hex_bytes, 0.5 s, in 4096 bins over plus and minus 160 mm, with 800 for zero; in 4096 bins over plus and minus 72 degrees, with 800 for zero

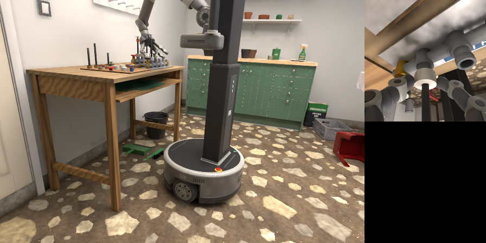R -232 71 1710, 31 87 -39, 83 -5 55, 35, tips 0 -30 176, 30 121 160, 0 28 179, -30 124 157. Base. Camera 999, 1 32 95, 100 -5 0

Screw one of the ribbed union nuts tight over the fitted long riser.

7F98228069497E1A41E308008D97B280074F88D8006A5770800768875800800800
